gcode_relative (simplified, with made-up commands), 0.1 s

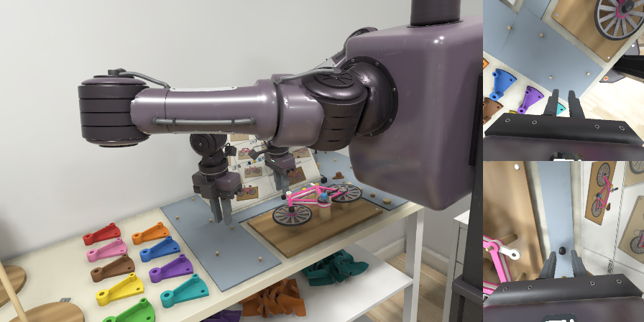R 550 -17 844, -1 0 -100, 100 -5 -1, 28. L 390 281 930, 0 0 -100, -89 -45 0, 19. Base. Camera -305 587 1376, 81 -44 -37, -52 -84 -13

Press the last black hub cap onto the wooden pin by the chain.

G4 P0
